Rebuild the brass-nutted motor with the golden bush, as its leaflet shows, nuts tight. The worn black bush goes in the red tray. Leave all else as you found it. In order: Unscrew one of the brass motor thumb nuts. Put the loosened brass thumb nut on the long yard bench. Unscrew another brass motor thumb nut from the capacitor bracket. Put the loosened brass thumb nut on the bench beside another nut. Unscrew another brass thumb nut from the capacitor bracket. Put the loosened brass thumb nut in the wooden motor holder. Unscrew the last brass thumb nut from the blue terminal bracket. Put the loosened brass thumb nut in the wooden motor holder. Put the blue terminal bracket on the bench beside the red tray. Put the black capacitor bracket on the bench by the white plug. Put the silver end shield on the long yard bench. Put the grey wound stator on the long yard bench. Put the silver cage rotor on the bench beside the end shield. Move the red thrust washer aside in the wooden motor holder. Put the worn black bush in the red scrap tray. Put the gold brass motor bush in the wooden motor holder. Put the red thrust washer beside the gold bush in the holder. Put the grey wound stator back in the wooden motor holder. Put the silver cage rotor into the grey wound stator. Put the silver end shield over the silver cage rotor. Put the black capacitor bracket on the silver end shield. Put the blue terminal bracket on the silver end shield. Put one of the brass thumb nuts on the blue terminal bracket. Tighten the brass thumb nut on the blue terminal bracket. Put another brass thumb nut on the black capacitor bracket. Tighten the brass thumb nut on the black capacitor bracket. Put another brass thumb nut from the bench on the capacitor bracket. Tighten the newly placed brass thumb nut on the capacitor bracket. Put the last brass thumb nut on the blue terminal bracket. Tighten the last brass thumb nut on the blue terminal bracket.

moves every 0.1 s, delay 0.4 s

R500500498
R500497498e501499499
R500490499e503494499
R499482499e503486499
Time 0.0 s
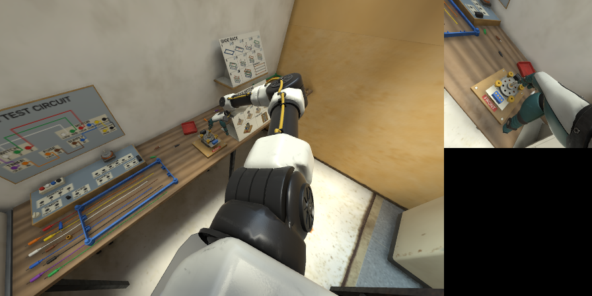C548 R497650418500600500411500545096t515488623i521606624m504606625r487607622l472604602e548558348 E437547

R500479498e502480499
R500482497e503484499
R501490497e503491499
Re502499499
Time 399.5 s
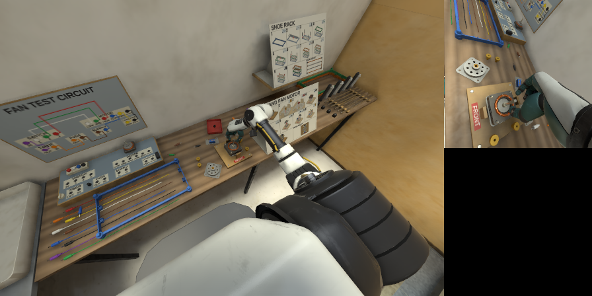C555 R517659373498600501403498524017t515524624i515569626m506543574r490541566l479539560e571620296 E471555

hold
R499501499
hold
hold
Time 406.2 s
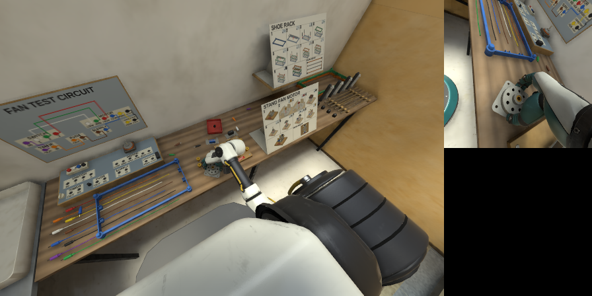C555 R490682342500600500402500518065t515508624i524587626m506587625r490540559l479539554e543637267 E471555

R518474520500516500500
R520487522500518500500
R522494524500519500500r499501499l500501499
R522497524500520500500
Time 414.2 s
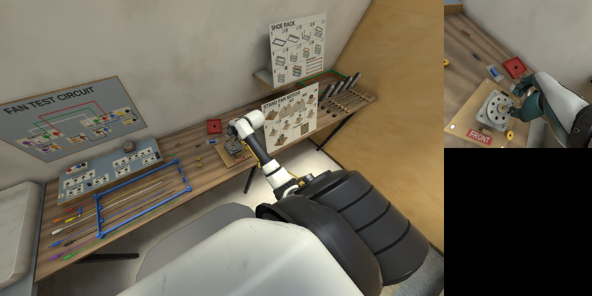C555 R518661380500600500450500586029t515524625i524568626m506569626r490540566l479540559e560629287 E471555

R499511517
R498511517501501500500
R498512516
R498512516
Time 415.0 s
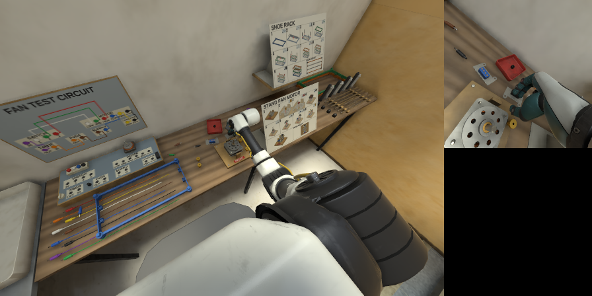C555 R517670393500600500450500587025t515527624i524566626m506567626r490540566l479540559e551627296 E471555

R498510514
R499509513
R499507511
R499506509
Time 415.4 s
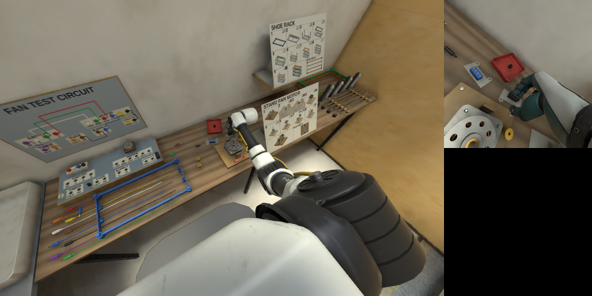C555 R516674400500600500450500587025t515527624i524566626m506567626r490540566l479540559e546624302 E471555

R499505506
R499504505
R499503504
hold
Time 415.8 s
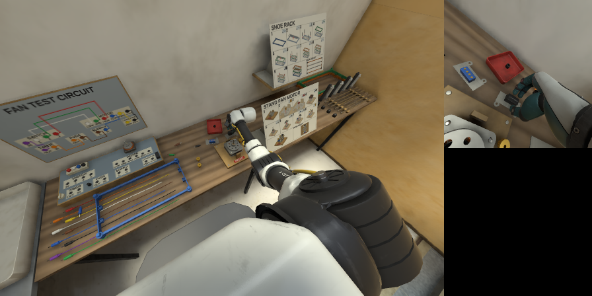C555 R516678406500600500451500587025t515527624i524566626m506567626r490540566l479540559e542620308 E471555

R500501500
hold
hold
hold
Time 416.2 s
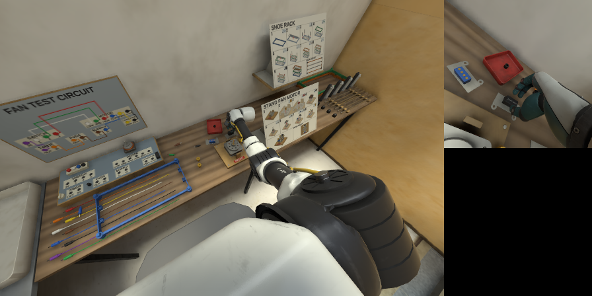C555 R516679409500600500451500587025t515527624i524566626m506567626r490540566l479540559e539618310 E471555

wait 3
R500504499
R500508499
R499512499
R499514499
R499513499
R500510499
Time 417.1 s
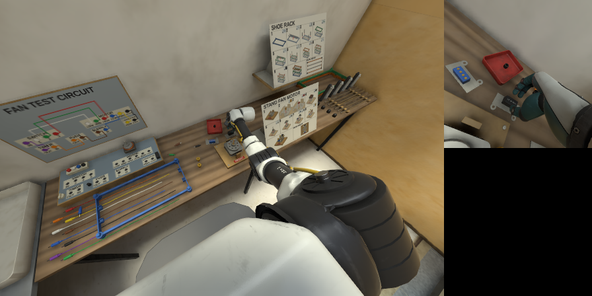C555 R516680409500600500451500587025t515527624i524566626m506567626r490540566l479540559e539618311 E471555

hold
R499502499
hold
hold
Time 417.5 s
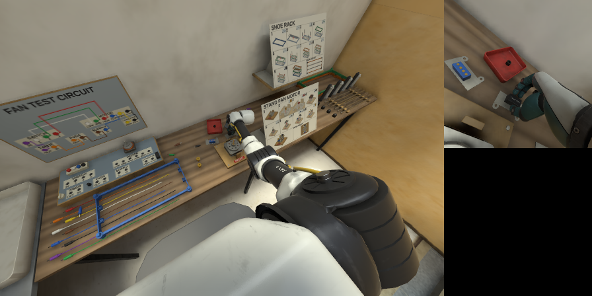C555 R516685409500600500451500587025t515527624i524566626m506567626r490540566l479540559e538617312 E471555

hold
hold
hold
Rt500505500i500493500m500495500
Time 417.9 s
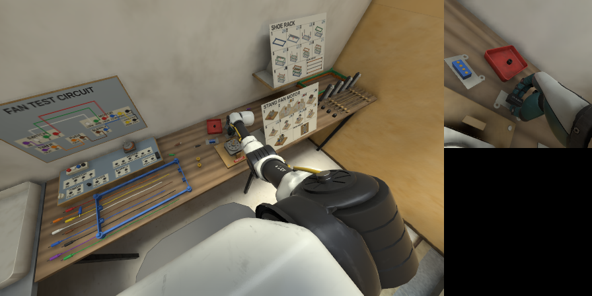C555 R516686409500600500451500587025t515527624i524566626m506567626r490540566l479540559e537616312 E471555

hold
Rt500505500i500493500m500494500
Rt500501499i499497499m500499499
Rt501509497i499494498m500497498r500500499l500500499
Rt502517495i498491497m500494497r500500497l500500497
Rt503522492i498489496m500491496
Rt503521493r500500497
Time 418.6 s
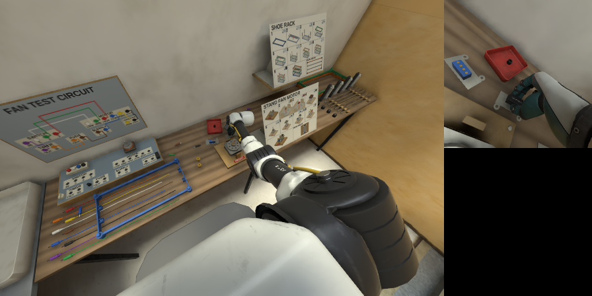C555 R516686409500600500451500587017t515530625i524561626m506562626r490540566l479540559e537616312 E471555

R500497499i498488496m499491496r500500497l501501498
R500492499l501501498
R500483499r500500497l501501498
R499473499l500500498
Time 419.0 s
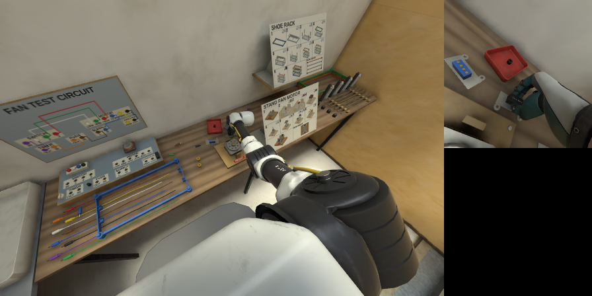C555 R516686409500600500451500587014t515532624i524560626m506561625r490540563l479540557e537617312 E471555

R499463496r500501497l500500498
R498454490
R495458477r500501498l500501498
R490469461
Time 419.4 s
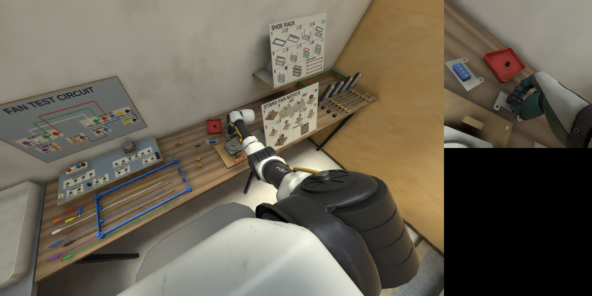C555 R516682409500600500451500587014t515532624i524560626m506561625r490540560l479541554e538617311 E471555

R488485451
R488497451499499500500m500491497r500501499
R490507462
R494514479
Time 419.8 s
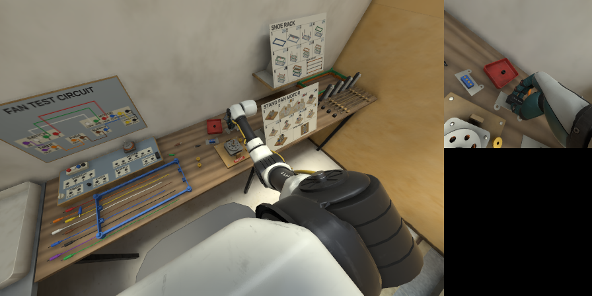C555 R515665403500600501451500587014t515532624i524560626m506561625r490541557l479541552e544621306 E471555

R497514492
hold
hold
hold
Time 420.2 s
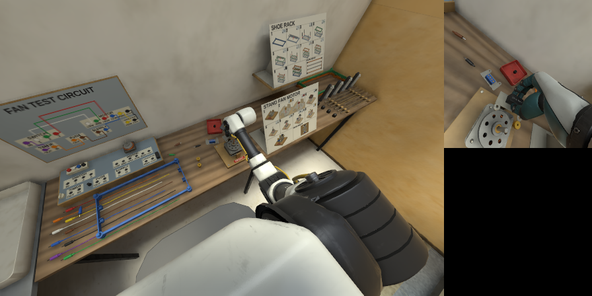C555 R511665386500600500451500587014t515532624i524560626m506561625r490542556l478542551e549630291 E471555

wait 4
R499503500500502500500
R498505501500503500500
R498507501
R499507500501501500500
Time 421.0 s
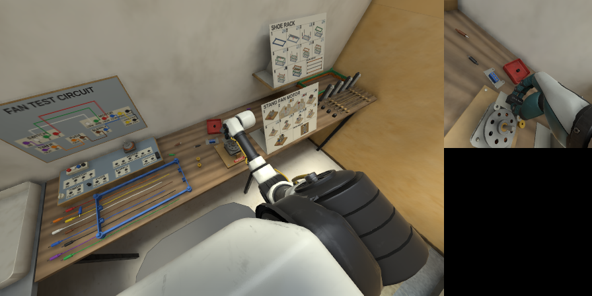C555 R511667386500600500450500587014t515532624i524560626m506561625r490542556l478542551e549630291 E471555

R499507499
R499507499
R499505499
hold
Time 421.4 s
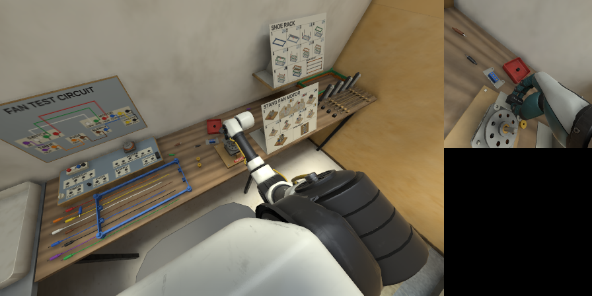C555 R510669386500600500453500588014t515532624i524560626m506561625r490542556l478542551e547630290 E471555

hold
hold
hold
hold
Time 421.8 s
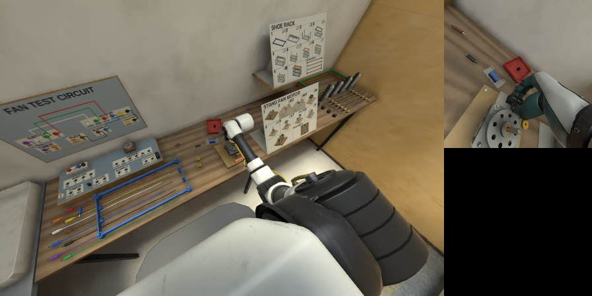C555 R510671386500600500453500588014t515532624i524560626m506561625r490542556l478542551e547631290 E471555

hold
Rt501510497i499494498m500495498
Rt501500500i500499500m500499500
Rt500498500i500502500m500502500
Rt500496500i500504500m500505500
Rt500496500i500505500m500505500
Rt500497500
Ri500502500
Rt500498500
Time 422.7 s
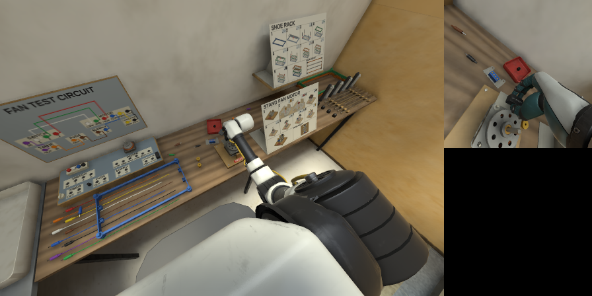C555 R510670386500600500453500588018t515529624i524562626m506562625r490542556l478542551e547631290 E471555

R500498499
R500493499t500497500
R499488500t500498500i500501500
R499485500t500501501i500502500r500498503l500499504
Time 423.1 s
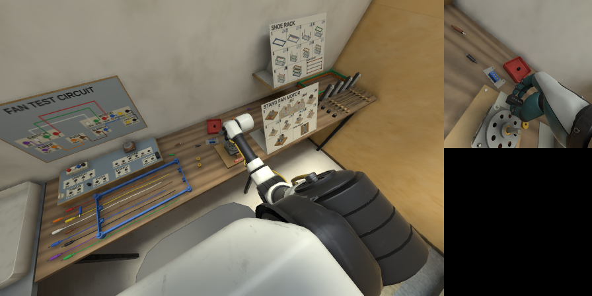C555 R510671386500600500453500588024t515527624i524566626m506567626r490542556l478542551e547631290 E471555

R499487500r500498506l500499503
Rt500502500i500500499r500499505l501498506
Rr500500503l500499504
Rr500500502l500500503
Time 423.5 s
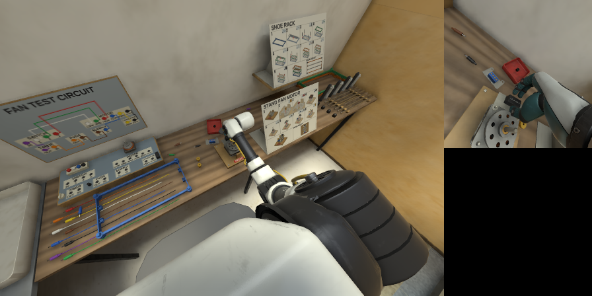C555 R510667386500600500453500588026t515525624i524566626m506567626r490542556l478542551e547631290 E471555

Rr500500502l500500502
R499501499500501500500m500499500r500500504l501499502
R494502500500502500500t501506499i499498500m500497499r500500502l501499501
R487503502500505500500t500499500i500501500m500499499r500500502l500500501
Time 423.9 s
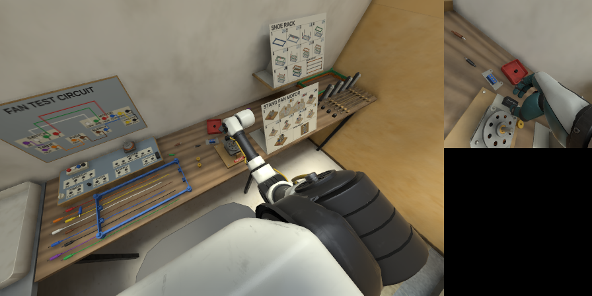C555 R510665386500600500453500588024t515527624i524567625m506567626r490540562l478540557e548630291 E471555

R475505505500509500500t501507498i499497499m500496498r500500499l500500499
R464508508500514500500t500498501i500500501m500501501r500500501l500500501
R455512509500517500500i500499501m500501501
R454516509500517499500
R462524507500514499500
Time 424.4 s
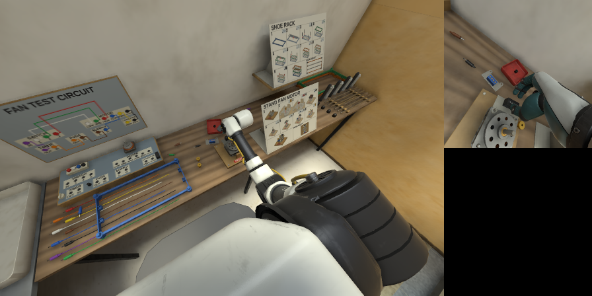C555 R508665387500600500456500590020t515530624i524566625m506565625r490540565l479539559e545631291 E471555

R474531504501510500500l500500499
R488529501501505500500
R496521500
R499510500
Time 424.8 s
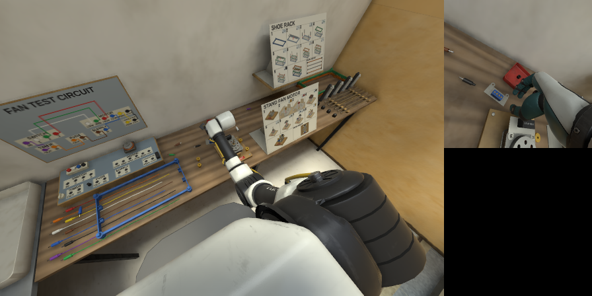C555 R493669390500600500475500597022t515528625i524565626m506565625r491540566l479539560e526629292 E471555

R500505499
hold
hold
hold
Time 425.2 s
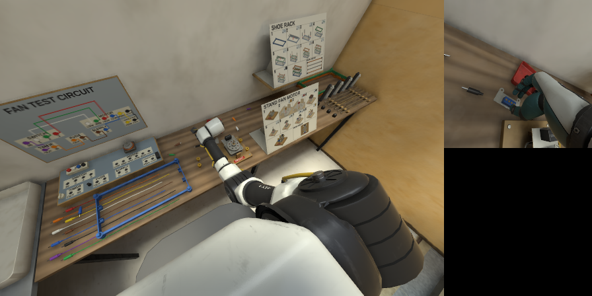C555 R486679391500600500484500599022t515528625i524565626m506565625r490540566l479539559e518627293 E471555

hold
hold
R499504499
R500508499
R500512499
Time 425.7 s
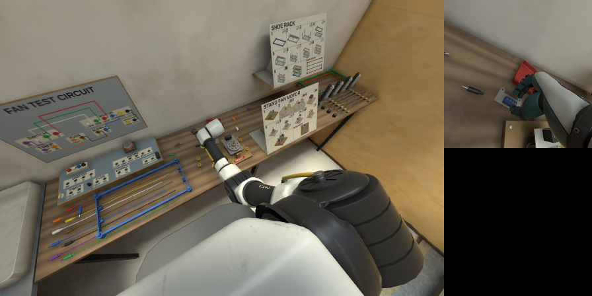C555 R486681391500600500484500599022t515528625i524565626m506565625r490540566l479539559e518627293 E471555

R500513499
R499512500
R499509500
R499506499
hold
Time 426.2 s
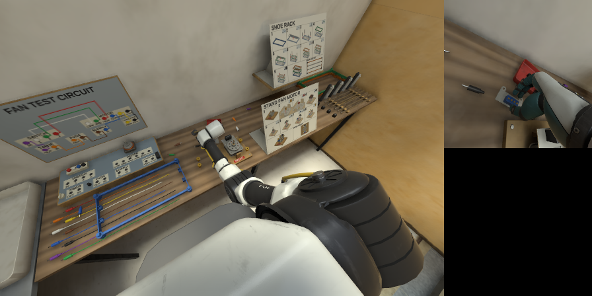C555 R486683391500600500484500599022t515528625i524565626m506565625r490540566l479539559e519627293 E471555

hold
hold
hold
hold
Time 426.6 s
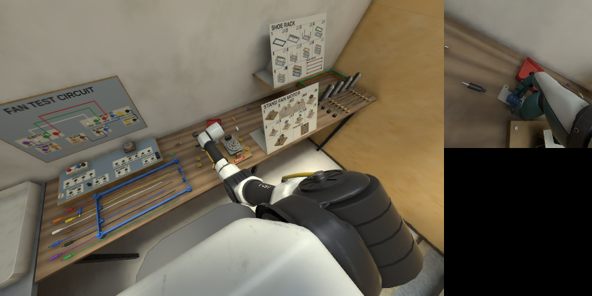C555 R486687392500600500484500599022t515528625i524565626m506565625r490540566l479539559e518626294 E471555

hold
Rt500506500i500494500m500495500
hold
Rt500506500i500493500m500495500
Rt500502499i500497499m500499499
Rt501510497i499494498m500496498r500500498l500500499
Rt502518493i498491496m500493496r500500497l501500497
Rt502523492i498489496m499491496
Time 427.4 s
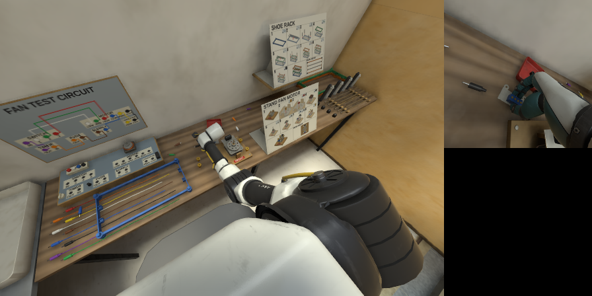C555 R486687391500600500484500599015t515531625i524561626m506562626r490540566l479539559e518626294 E471555

Rr500500497l501501497
R500497500m499491496r500500497l501500497
R500493500l500500498
R500485499r499500497l500500498
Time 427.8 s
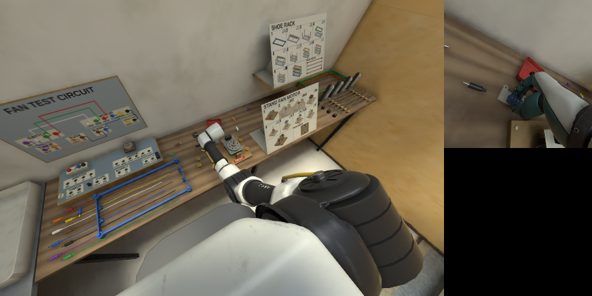C555 R486687391500600500484500599013t515533624i524560626m507561625r491540565l479539558e518626294 E471555

R499475499
R499463499t503521492i498488496r500500497l500501498
R500453499
R506451494499498500500
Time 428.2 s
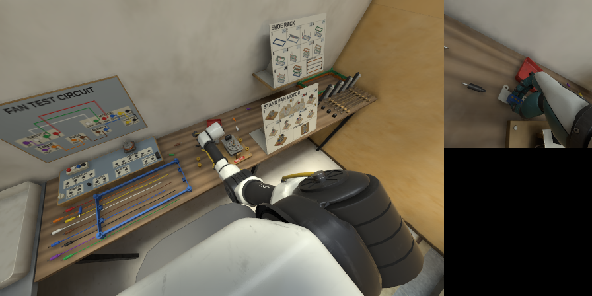C555 R486686392500600500484500599012t515534624i524560626m506561625r491540561l479539555e518626293 E471555

R517456485499495500500r500501499l500501499
R529467476500492500500
R537478469500490500500
R541486466499489500500r499501499l500501499
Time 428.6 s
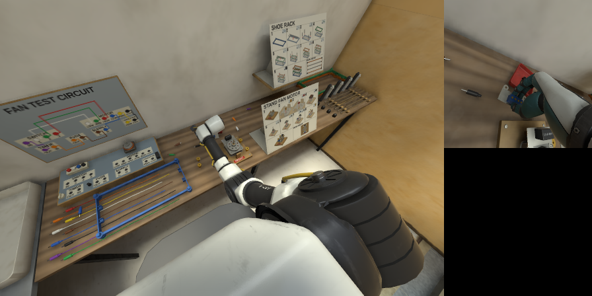C555 R486672391500600500484500599012t515534624i524560626m506561625r490540558l479540552e519627292 E471555

R543489465499489499500
R543489464500489499500
R543489465500489500500r500502499
R541495466499489500500
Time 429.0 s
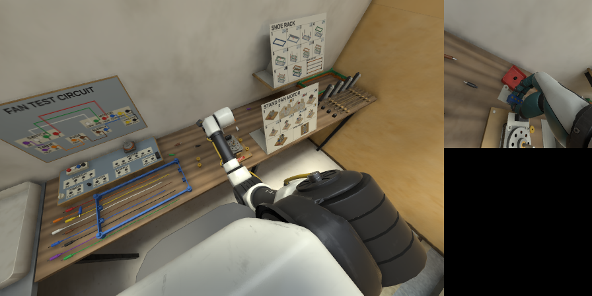C555 R496658384500600501475499597012t515534624i524560626m506561625r490541557l478541552e529631287 E471555

R538506468499489500500
R528521474499491500500
R515535486
R504538495
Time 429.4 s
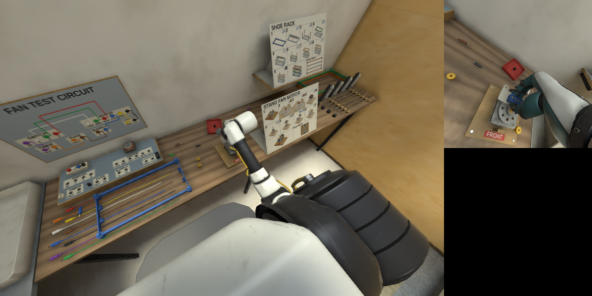C555 R513653370500600501461499592012t515534624i524560626m506561625r490542556l478542551e555633280 E471555

R499530499
R499517500
R500508500500500500500
hold
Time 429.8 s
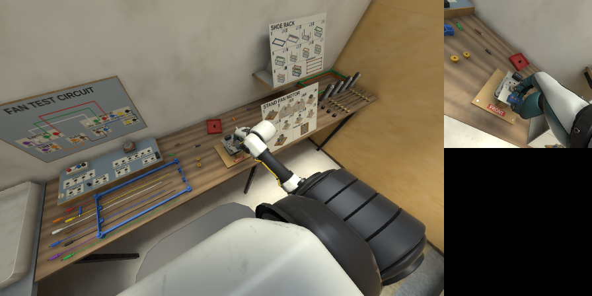C555 R525659360500600500450500587012t515534624i524560626m506561625r490543556l478542551e578626273 E471555

hold
hold
hold
hold
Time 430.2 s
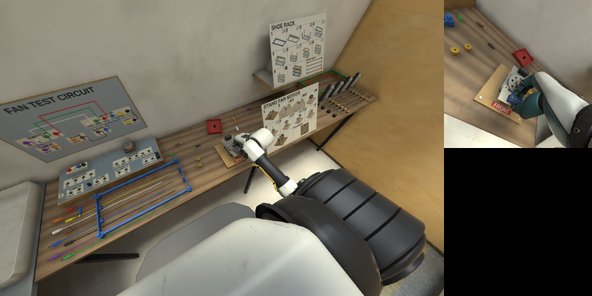C555 R525668360500600500450500587012t515534624i524560626m506561625r490543556l478542551e576629270 E471555

hold
R499502500500502500500
R499504501500503500500
R498506501500503500500
R499507500
R499507499t504520493i497487495m500491497
R500507499
hold
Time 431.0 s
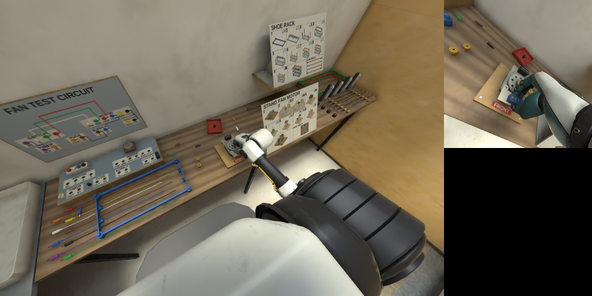C555 R525668360500600500452500588012t515534624i524560626m506561625r490543556l478542551e575629269 E471555

R499502500
hold
hold
hold
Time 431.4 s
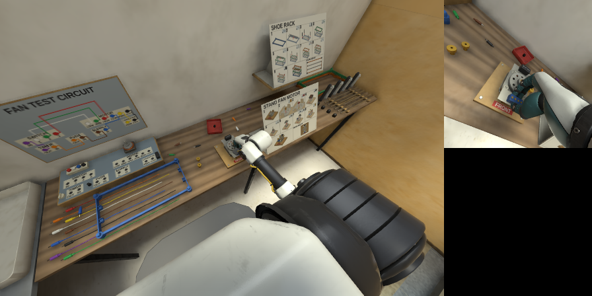C555 R525671360500600500453500588012t516533624i523560626m507560625r490543556l478542551e573630268 E471555

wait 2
Rt501511497i499494498m500496498
Rt499500500i500499500m500499500
Rt500498500i500502500m500502500
Rt500496500i500504500m500504500
Ri500504500m500505500
